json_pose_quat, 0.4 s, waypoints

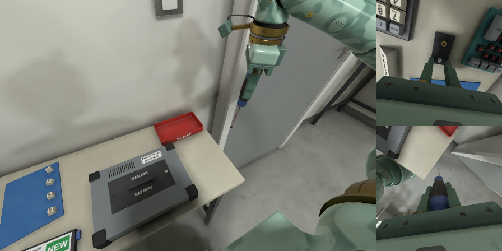R 403 -330 274, 1 0 -100, 78 -63 0, 29. L 479 461 30, 1 -1 -100, 100 0 1, 24. Base. Camera 166 -36 504, 61 -31 -73, -45 -89 0
{"right": {"position": [0.403, -0.330, 0.274], "rotation": [0.000, -0.903, -0.429, -0.005], "gripper": 0.029}, "left": {"position": [0.479, 0.461, 0.030], "rotation": [0.007, 0.706, 0.708, 0.003], "gripper": 0.024}, "base": [0.000, 0.000, 0.000]}

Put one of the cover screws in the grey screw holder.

{"right": {"position": [0.403, -0.330, 0.275], "gripper": 0.000}, "left": {"position": [0.478, 0.460, 0.036], "rotation": [0.006, 0.706, 0.708, 0.003]}}
